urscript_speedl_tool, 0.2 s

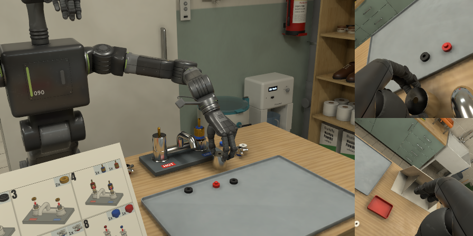R -284 61 1002, 0 100 -1, 47 0 -88, 96, tips 15 -12 123, 21 106 124, 4 106 125, -13 107 122, -28 104 102. L 117 507 1042, 0 100 -1, -61 1 79, 38, tips 16 -19 124, 24 -73 126, 6 -72 125, -10 -43 56, -22 -42 51. Camera 1402, -1 34 94, 100 4 0

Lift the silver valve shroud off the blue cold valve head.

speedl(in_tool([0.001, 0.006, 0.002, 0.00, 0.00, 0.00]), a=5) # right
rq_move(0) # right
set_thumb([0.000, 0.000, 0.000]) # right
set_index([0.000, 0.000, 0.000]) # right
set_middle([0.000, 0.000, 0.000]) # right
set_ring([0.000, 0.000, 0.000]) # right
set_little([0.000, 0.000, 0.000]) # right
speedl(in_tool([-0.001, -0.005, 0.004, 0.00, 0.00, 0.00]), a=5) # left
rq_move(149) # left
set_thumb([-0.002, 0.018, 0.000]) # left
set_index([0.000, -0.016, 0.002]) # left
set_middle([-0.001, -0.013, 0.002]) # left
set_ring([0.000, 0.000, 0.000]) # left
set_little([0.000, 0.000, 0.000]) # left
